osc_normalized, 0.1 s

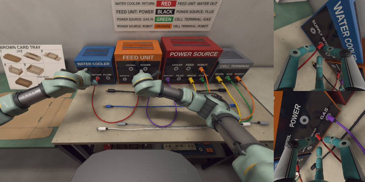R 629 -23 97, 82 1 -58, -58 0 -82, 30, tips 0 -23 147, 20 12 146, -20 11 147. L 626 272 109, 81 1 -58, 58 0 81, 30, tips 0 22 147, 20 -12 147, -20 -12 147. Base. Head 0 45. Camera 107 1 528, 71 0 -71, 0 -100 0

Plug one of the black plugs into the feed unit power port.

[0.000, 0.000, 0.000, 0.000, 0.000, 0.000, 0.58, 0.000, 0.000, 0.000, 0.000, 0.000, 0.000, 0.000, 0.000, 0.000, 0.000, 0.000, 0.000, 0.000, 0.000, 0.000, 0.58, 0.000, 0.000, 0.000, 0.000, 0.000, 0.000, 0.000, 0.000, 0.000, 0.000, 0.000, 0.000, 0.000, 0.000]
